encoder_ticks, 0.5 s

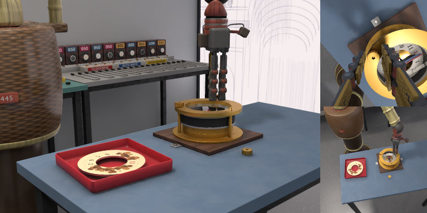R joints -56 38 33 71 0 37 160, 401 543 111, 0 0 -100, 97 -25 0, 32. Torso joints 404. Camera 1341 -67 334, -88 41 -23, 43 91 -1
1415,2484,2419,2860,2048,2471,3869,32,404

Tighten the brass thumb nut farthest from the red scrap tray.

1415,2482,2421,2862,2048,2466,3084,32,404
